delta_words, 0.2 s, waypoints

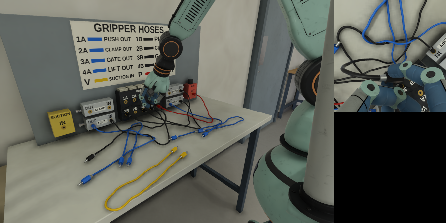R -72 240 667, -33 90 28, -68 -43 60, 20, tips 0 28 103, 10 -1 140, -14 3 144. Base. Camera 413, 0 37 93, 100 1 0

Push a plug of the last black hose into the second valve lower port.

R right 11 down 14 away 35 cw 15 close 15t500500500i485500492m518496490 B500500500
